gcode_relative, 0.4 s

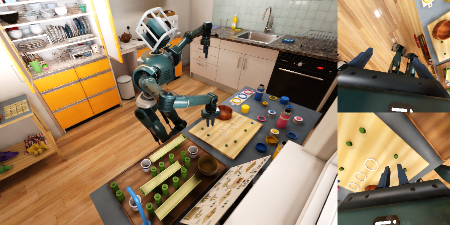R 484 -203 121, 5 3 -100, -88 -46 -6, 21. L 302 359 387, 1 0 -100, 34 -94 1, 110. Base. Camera 596 -1062 896, -34 71 -62, 92 38 -6

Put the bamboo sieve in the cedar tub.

T1 G91 G1 X-0.7 Y-94.5 Z-2.4 A0.3 B-0.2 C0.0 S20.5
